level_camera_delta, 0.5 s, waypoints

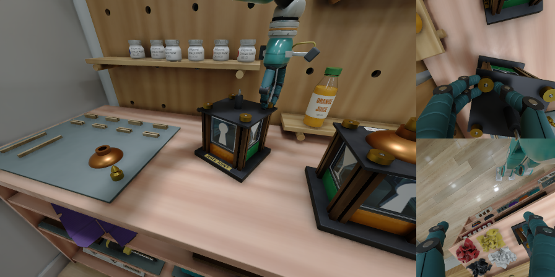R 345 -68 -206, 0 100 0, -71 0 71, 126, tips 0 -75 146, 12 74 147, -12 74 147. L 164 137 412, 0 100 0, -58 0 -81, 20, tips 0 22 145, 12 -17 147, -12 -13 146. Base. Head 45 32. Camera 318, 0 53 85, 100 0 0

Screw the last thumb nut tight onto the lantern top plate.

R500500500 L501500498500499499521t500507500i500490500m500485500 B500500500 E499500
